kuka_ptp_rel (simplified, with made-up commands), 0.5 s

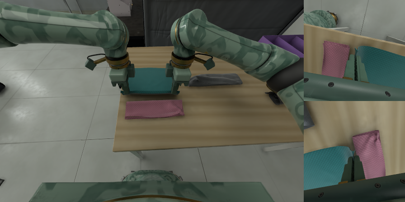R joints 96 28 -74 106 137 -130 34, 487 -92 67, -11 2 -99, -99 0 11, 3. L joints 123 29 -106 106 135 -96 13, 489 104 66, -10 0 -99, 99 1 -10, 3. Torso joints 164. Base. Head 0 57. Camera 220 0 401, 54 0 -84, 0 -100 0

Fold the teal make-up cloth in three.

R: PTP_REL {A1 4.21, A2 -9.65, A3 -4.58, A4 -31.50, A5 15.51, A6 -8.42, A7 -12.38}
R: GRIP(5.5)
L: PTP_REL {A1 -4.25, A2 -10.17, A3 -1.43, A4 -30.78, A5 21.31, A6 -16.62, A7 -12.76}
L: GRIP(5.3)
